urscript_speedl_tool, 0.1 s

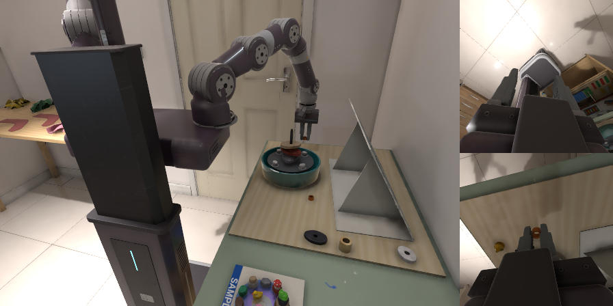R 302 489 1036, 1 100 1, 94 0 -33, 17. L -518 361 1084, 0 100 0, 94 0 33, 66. Base. Camera 1367, -3 47 88, 100 6 0

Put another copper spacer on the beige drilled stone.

speedl(in_tool([-0.103, -0.052, -0.201, 0.00, 0.00, 0.00]), a=5) # right
rq_move(255) # right
speedl(in_tool([0.000, -0.004, 0.000, 0.00, 0.00, 0.00]), a=5) # left
rq_move(77) # left
set_base([0.000, 0.000, 0.00])
